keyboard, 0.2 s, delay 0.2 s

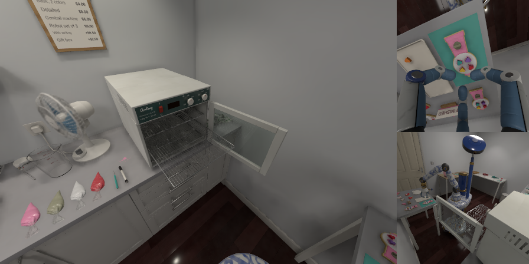R 614 592 18, 1 100 0, 20 -1 98, 30, tips 0 -23 133, 20 12 133, -20 11 133. Base. Head 28 37. Camera 686, 0 60 80, 100 0 0

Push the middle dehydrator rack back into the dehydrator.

> a30 r7 w28 i4 e5 j4 x13 thumb 0 1 0 index -2 -1 0 middle 2 -2 0
